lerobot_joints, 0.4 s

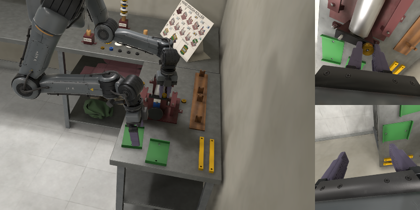R joints -29 -4 9 132 19 -93 -17, 283 -321 252, 17 -4 -98, 21 98 0, 94. L joints 16 -5 -18 73 -62 -89 -9, 441 36 164, 0 0 -100, 100 -1 0, 25. Torso joints 659. Base. Camera 177 -1174 1084, 15 77 -62, 99 -11 10
{"right_j1.pos": -29.2, "right_j2.pos": -3.7, "right_j3.pos": 9.1, "right_j4.pos": 131.8, "right_j5.pos": 19.1, "right_j6.pos": -92.5, "right_j7.pos": -16.7, "right_grip.pos": 100, "left_j1.pos": 15.9, "left_j2.pos": -5.1, "left_j3.pos": -18.5, "left_j4.pos": 73.1, "left_j5.pos": -61.9, "left_j6.pos": -89.4, "left_j7.pos": -9.3, "left_grip.pos": 27, "t1.pos": 658.7, "forward.pos": 0.0, "left.pos": 0.0, "turn_left.pos": 0.0}

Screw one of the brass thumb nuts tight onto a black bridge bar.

{"right_j1.pos": -29.2, "right_j2.pos": -3.6, "right_j3.pos": 9.0, "right_j4.pos": 131.9, "right_j5.pos": 19.1, "right_j6.pos": -92.6, "right_j7.pos": -16.5, "right_grip.pos": 100, "left_j1.pos": 18.5, "left_j2.pos": -4.5, "left_j3.pos": -19.2, "left_j4.pos": 70.4, "left_j5.pos": -71.1, "left_j6.pos": -87.9, "left_j7.pos": -51.6, "left_grip.pos": 21, "t1.pos": 658.0, "forward.pos": 0.1, "left.pos": 0.2, "turn_left.pos": 0.0}
